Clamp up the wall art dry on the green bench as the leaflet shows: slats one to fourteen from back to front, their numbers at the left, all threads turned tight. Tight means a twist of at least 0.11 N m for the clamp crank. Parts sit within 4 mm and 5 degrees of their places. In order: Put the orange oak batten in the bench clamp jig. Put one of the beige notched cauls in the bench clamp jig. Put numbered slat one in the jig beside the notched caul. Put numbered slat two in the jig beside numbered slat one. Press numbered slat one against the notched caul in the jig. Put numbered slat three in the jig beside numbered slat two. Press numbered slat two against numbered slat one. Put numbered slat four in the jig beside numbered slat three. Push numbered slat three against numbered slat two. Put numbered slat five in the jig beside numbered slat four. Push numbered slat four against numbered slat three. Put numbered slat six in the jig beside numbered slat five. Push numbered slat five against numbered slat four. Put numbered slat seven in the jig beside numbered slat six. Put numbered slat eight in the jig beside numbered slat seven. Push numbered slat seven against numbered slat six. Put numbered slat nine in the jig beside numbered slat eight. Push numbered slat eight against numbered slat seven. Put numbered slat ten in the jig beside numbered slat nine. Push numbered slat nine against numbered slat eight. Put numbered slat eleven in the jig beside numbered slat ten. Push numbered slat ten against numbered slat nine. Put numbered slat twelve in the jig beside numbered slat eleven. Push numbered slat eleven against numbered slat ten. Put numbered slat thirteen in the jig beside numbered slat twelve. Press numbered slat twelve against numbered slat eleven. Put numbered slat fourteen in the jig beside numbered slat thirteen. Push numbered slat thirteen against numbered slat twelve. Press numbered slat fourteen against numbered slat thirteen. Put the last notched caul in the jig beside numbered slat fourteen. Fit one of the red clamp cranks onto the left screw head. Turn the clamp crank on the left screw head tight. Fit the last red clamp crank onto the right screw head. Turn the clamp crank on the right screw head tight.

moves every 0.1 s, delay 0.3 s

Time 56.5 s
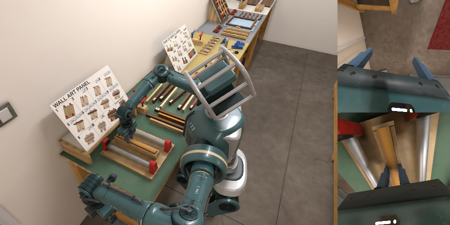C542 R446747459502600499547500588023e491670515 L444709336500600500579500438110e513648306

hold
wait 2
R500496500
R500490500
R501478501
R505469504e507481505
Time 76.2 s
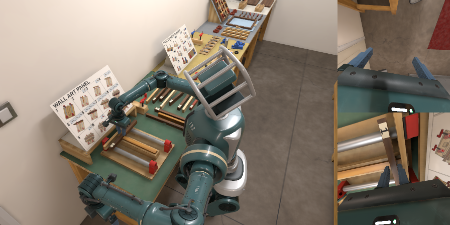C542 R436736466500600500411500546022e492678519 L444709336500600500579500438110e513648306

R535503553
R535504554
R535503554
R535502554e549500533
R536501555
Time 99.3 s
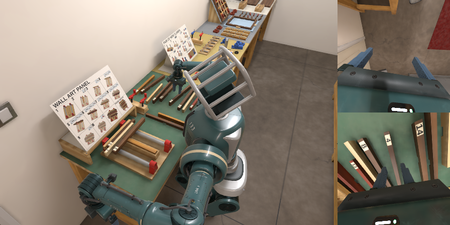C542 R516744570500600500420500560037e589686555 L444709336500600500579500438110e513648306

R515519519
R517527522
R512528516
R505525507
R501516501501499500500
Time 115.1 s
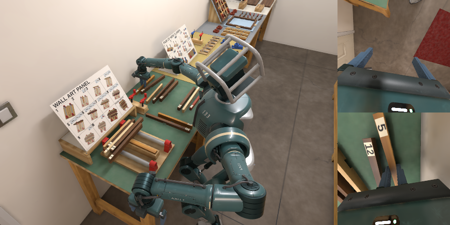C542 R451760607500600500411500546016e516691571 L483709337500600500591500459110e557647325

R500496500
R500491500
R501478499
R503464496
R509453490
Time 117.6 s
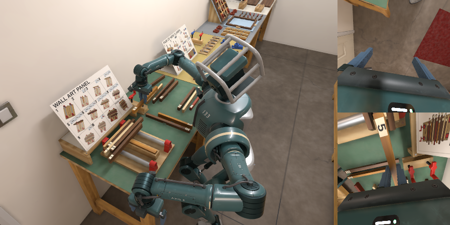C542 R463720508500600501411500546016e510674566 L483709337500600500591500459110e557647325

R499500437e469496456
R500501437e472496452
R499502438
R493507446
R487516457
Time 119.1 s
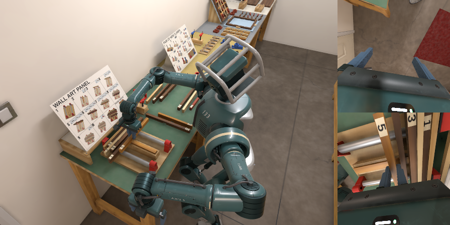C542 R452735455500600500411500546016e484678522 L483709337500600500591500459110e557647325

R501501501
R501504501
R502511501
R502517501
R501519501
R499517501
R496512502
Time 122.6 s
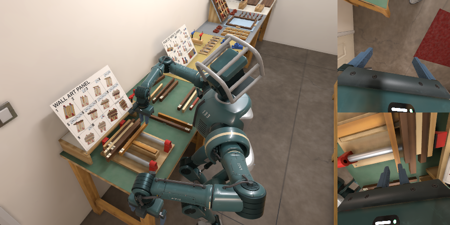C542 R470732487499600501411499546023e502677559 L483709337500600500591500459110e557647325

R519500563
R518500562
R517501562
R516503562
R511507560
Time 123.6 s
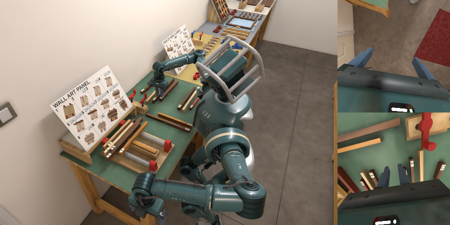C542 R486735552500600500411500546023e555683585 L483709337500600500591500459110e557648325

R498510533
R499506517
R499502506
hold
hold
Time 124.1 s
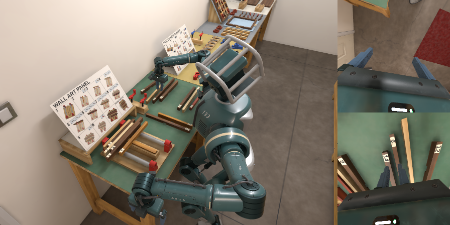C542 R485743576500600500411500546023e559684586 L483709337500600500591500459110e557648325

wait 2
R502505506
R505512514
R509522522
R510528526
R508530518
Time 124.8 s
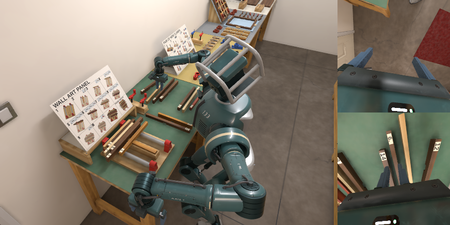C542 R485745579500600501411500546023e560684586 L483709337500600500591500459110e557648325

R503526507
R500517501500500501500
R500508501
hold
hold
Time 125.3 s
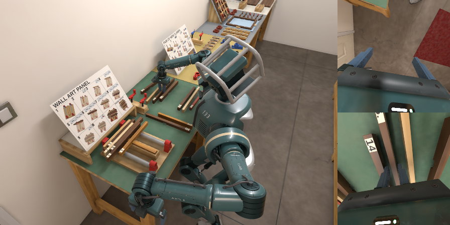C542 R488758587500600500411500546023e561684586 L483709337500600500591500459110e557648325

R500500499500500500477
hold
R500500500
hold
hold
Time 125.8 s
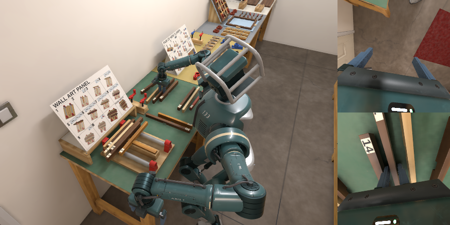C542 R488760587500600500411500546014e561684586 L483709337500600500591500459110e557648325

hold
R500496500
R500490499
R498477496
R496466489
R492463474
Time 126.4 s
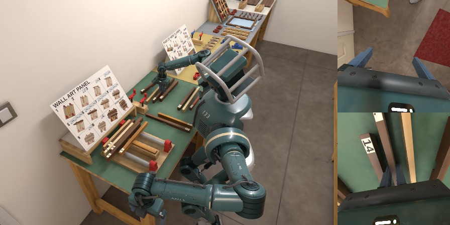C542 R488758587500600500411500546013e561684586 L483709337500600500591500459110e557648325

R489466460
R485468448
R484470444499500499500
R484471442
R484473442
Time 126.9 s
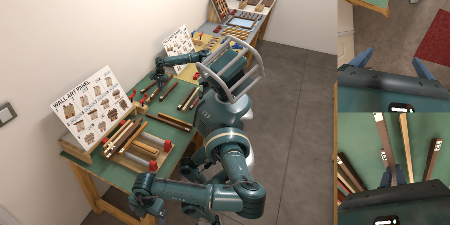C542 R484740571499600501411499546013e558683586 L483709337500600500591500459110e557647325

R483477440
R483482439e454494488 Le500500500
R483490439e452493484
R483496437e451494480
R482500436
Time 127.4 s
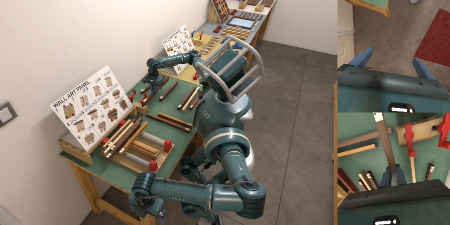C542 R476727540500600500411500546013e537682582 L483709337500600500591500459110e557647325

R482500435
R482500435
R482500436
R482500437
R483501437
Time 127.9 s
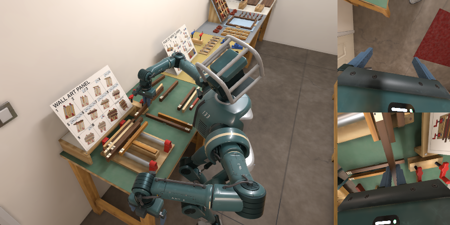C542 R466726506501600500411500546013e510680566 L483709337500600500591500459110e557648325

R483503437e466495448
R482507436
R482509437
R482512438500500501500
R483511443
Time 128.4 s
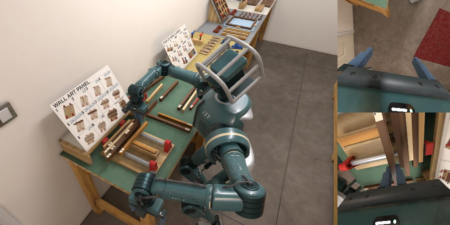C542 R458727472501600500411501546013e490679539 L483709337500600500591500459110e557647325

R485511449
R489508465
R494504481
R497501494
hold
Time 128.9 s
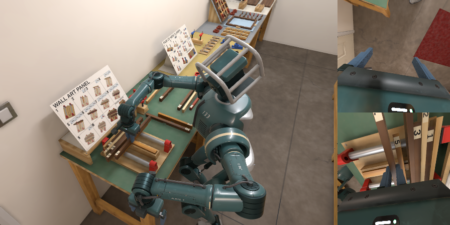C542 R450733443501600500411500547013e483681511 L483709337500600500591500459110e557647325

R499500501
hold
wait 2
R500502500
R500506499
R500513499
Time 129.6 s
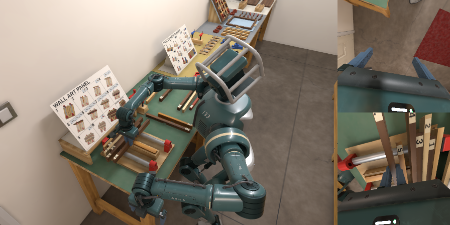C542 R450733442500600500411500546013e483681509 L483709337500600500591500459110e557648325

R501518499
R501520499
R499519500
R495513503
R493507504
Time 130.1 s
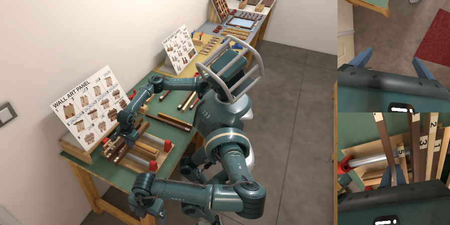C542 R450741441500600500411500546013e483685509 L483709337500600500591500459110e557648325

R492502504
R494500503
hold
hold
hold
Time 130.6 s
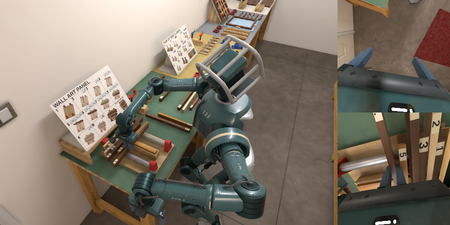C542 R447744443500600500412500547013e483687509 L483709337500600500591500459110e557648325

R500501500500500500510
R500501500500500500507
hold
hold
hold
hold
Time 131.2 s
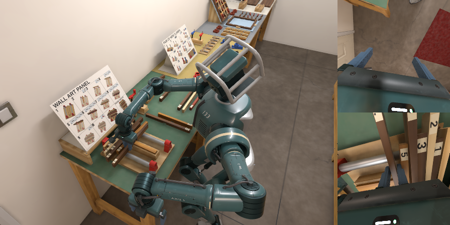C542 R447744443500600500412500547020e483687509 L483709337500600500591500459110e557648325

R500499500
R501496499
R501485499
R501475500
R500476502
R502484506500503500500
R510486516500510500500
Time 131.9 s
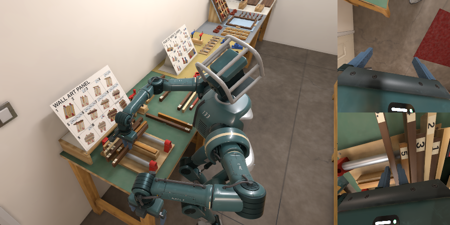C542 R447739443500600500411500547020e483684509 L483709337500600500591500459110e557648325

R519485529500518500518
R527490542500525500500
R533499549500531499500
R536503553500534499500
R537503554500534499500
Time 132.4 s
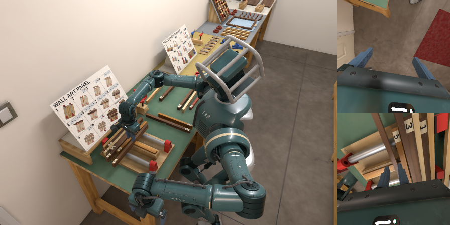C542 R454731454499600500425500566032e485680523 L483709337500600500591500459110e557648325

R537503555500534499500
R536503554500533499500
R536502553500533499500
R537501554500534499500
R537500554501534499500
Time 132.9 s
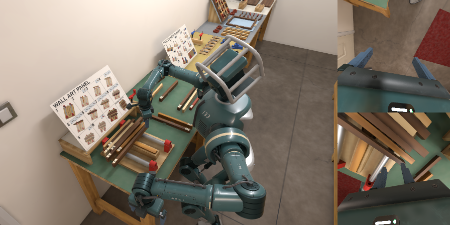C542 R473732483499600499477500597038e498682554 L483709337500600500591500459110e557648325

R537500555501534499500
R536500553500533499500
R536501554500534499500
R536501554500534499500
R537501554500534499500
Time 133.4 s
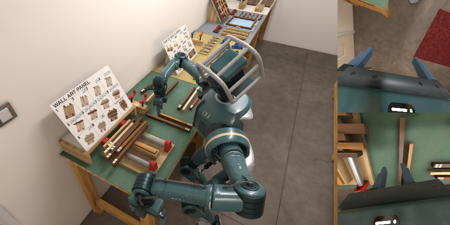C542 R492732512499600500538501593038e528683578 L483709337500600500591500459110e557648325

R537501554500533499500
R536503554501533499500e584504496 Le499500500
R535508553501533499500e577505487
R535514553500534499500e574503480
R535517552500533499500e565501475
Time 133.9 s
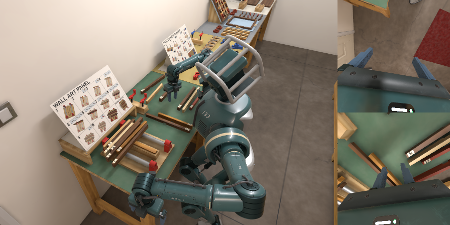C542 R511733540499600500584501554038e572683585 L483709337500600500591500459110e557648325

R535517551501533499500e553502473
R532516548501531500500
R528514542501527500500
R519510529501518500500
R510505515501510499500
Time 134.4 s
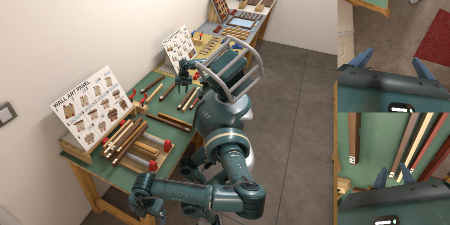C542 R529741567500600499600500495038e604685572 L483709337500600500591500459110e557648325

R504502506
hold
hold
hold
B499502495
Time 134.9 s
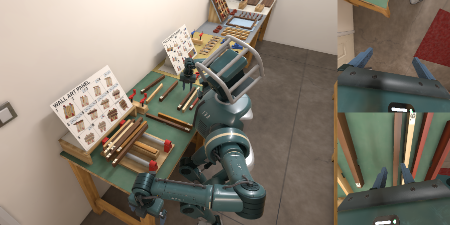C542 R534744576500600500597500477038e609684569 L483709337500600500591500459110e557648325

B495508482
B490515464
B487521449
B485525441
B485525441
B487521449
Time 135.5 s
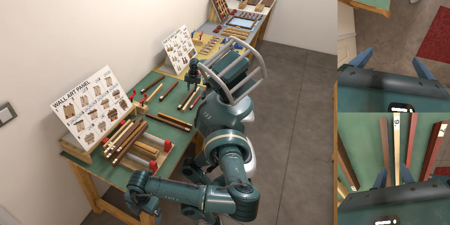C542 R550744573501600500595500468038e623684560 L476709341500600500587500451110e549648321

B491514465
B496506484
hold
hold
hold
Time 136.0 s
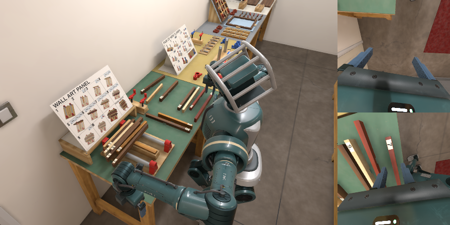C542 R575744566500600500589500454038e645684541 L466709348500600500578500438110e534648317

hold
hold
R498502496
R494506490
R488512479
R483518471500501501500
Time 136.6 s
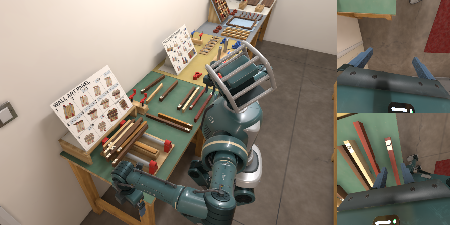C542 R574744566500600500589500454038e645684542 L466709348500600500578500438110e535648318

R486522475e492503511
R491524483e492504510
R496522492e494502508
R499518497e496500505
R500511500e498500504
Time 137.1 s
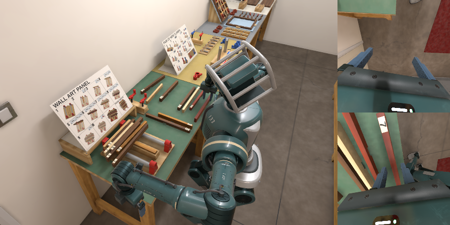C542 R568753555500600500588500453038e641684546 L466709348500600500578500438110e535648318

R500505500e499500502
Re500501499
hold
hold
R500500500500500500462
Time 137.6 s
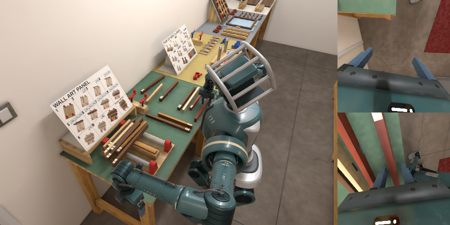C542 R567759554500600500588500453038e640684548 L466709348500600500578500438110e535648318

hold
hold
hold
hold
hold
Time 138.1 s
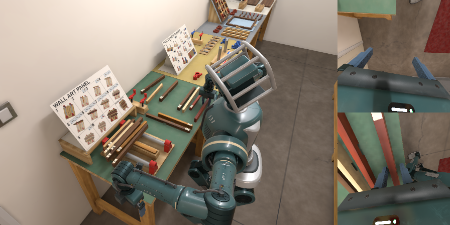C542 R567759554500600500588500453024e640684547 L466709348500600500578500438110e535648318

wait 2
R500496500
R500490500
R497478498500497500500
R491467495500493500500
R478463488499485500500e483502516
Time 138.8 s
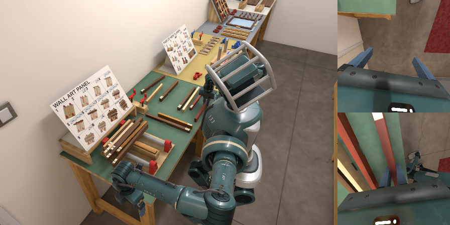C542 R567758554500600500588500453015e640684547 L466709348500600500578500438110e535648318

R465465481499476500500e467504530
R456467477500469500500e453505538
R453469474500466500500
R451468473500465500500
R452470473499465500500
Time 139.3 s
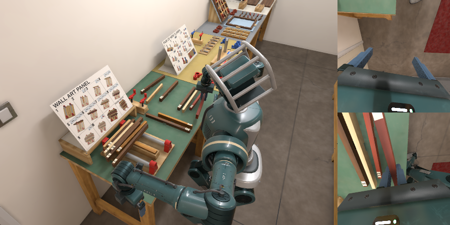C542 R556741548500600500598500479015e628685557 L466709348500600500578500438110e535648318

R451470472499465500500
R451472471499465500500
R452479467500465501500
R453487464500466501500
R453494460499465501500e430491491
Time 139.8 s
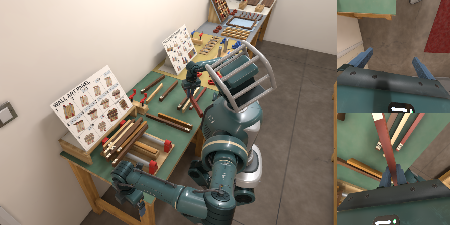C542 R531725533501600500590499543015e590681572 L466709348500600500578500438110e535648318

R454498458499465500500e432492484
R454500457500465501500e435493478
R454501457500465501500e439496473
R453501457499465501500e443497468
R453501457499465501500
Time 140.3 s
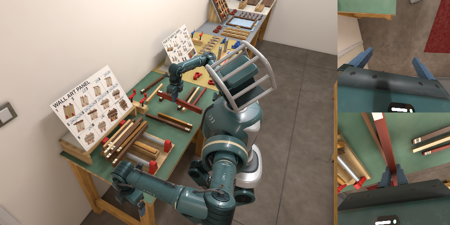C542 R506720512501600500545500589015e553677565 L466709348500600500578500438110e535648318

R454501457500465501500
R455503456500466501500
R459508454499465501500
R464514453499465501500
R469519451500465501500
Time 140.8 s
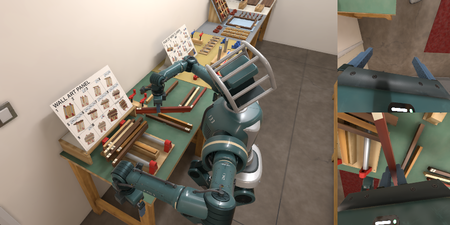C542 R482720489501600500482500598015e525676545 L466709348500600500578500438110e535648318

R472522450500466501500
R474522452500468501500
R476520458500471501500
R484514473500481501500
R491508486500490501500
